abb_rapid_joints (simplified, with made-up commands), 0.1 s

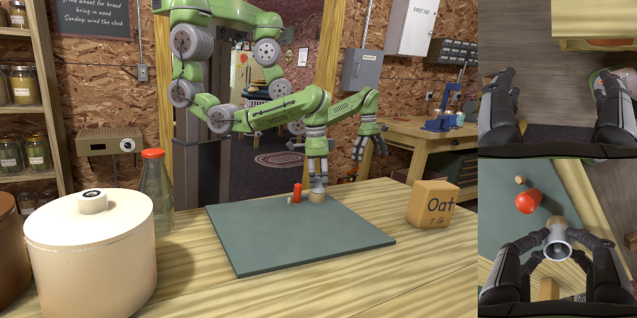R joints -20 -8 62 60 136 129 31, 520 -28 77, 15 10 -98, -54 84 0, 23, tips 19 -19 146, 18 20 146, -18 19 146, -18 -18 146. L joints 34 25 -3 101 128 146 159, 502 445 68, 21 1 -98, -37 -93 -8, 126, tips 18 74 147, 18 -74 147, -18 -74 147, -18 74 147. Torso joints 810. Base. Camera 900 -769 396, -67 67 -31, 70 71 4
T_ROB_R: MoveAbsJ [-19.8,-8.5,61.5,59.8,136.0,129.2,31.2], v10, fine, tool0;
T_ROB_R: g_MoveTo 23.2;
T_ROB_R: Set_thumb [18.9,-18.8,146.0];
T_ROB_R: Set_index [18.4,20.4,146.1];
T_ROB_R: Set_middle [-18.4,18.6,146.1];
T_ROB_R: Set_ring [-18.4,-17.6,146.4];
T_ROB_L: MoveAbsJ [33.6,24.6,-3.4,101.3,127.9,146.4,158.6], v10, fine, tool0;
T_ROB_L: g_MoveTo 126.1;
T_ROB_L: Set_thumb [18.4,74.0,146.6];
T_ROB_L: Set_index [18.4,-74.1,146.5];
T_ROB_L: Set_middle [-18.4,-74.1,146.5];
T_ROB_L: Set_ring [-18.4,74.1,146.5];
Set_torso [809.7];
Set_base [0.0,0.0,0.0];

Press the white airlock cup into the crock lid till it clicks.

T_ROB_R: MoveAbsJ [-19.9,-8.5,61.7,59.8,135.8,129.4,31.1], v10, fine, tool0;
T_ROB_R: g_MoveTo 7.4;
T_ROB_R: Set_thumb [18.7,-11.0,143.6];
T_ROB_R: Set_index [18.4,6.2,141.6];
T_ROB_R: Set_middle [-18.4,5.0,141.6];
T_ROB_R: Set_ring [-18.4,-3.2,141.8];
Set_base [0.1,0.1,0.0];
